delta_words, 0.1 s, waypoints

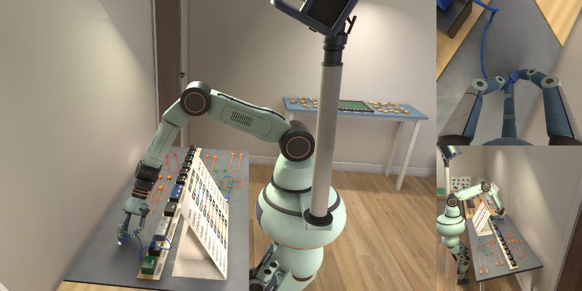R -308 811 954, -24 83 -51, -96 -27 2, 11, tips 0 -8 146, 23 14 148, -5 3 146. Base. Camera 843, 2 41 91, 100 -4 0

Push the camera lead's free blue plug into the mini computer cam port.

R up 10 tipaway 0 close 11t500505498i489493495m507496496 B500500500
